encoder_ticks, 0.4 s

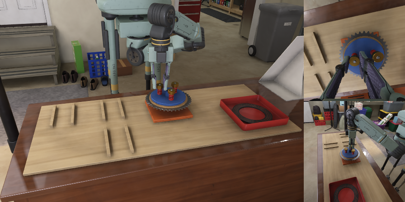R joints -43 112 67 83 69 114 142, 726 -25 119, 0 0 -100, 20 98 0, 25. Torso joints 603. Base. Camera 1520 -256 520, -84 21 -50, 24 97 1
1561,3321,2811,2995,2835,3341,3665,25,603,0,0,2048

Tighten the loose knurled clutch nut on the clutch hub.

1566,3311,2802,2995,2845,3350,3759,16,603,0,0,2048
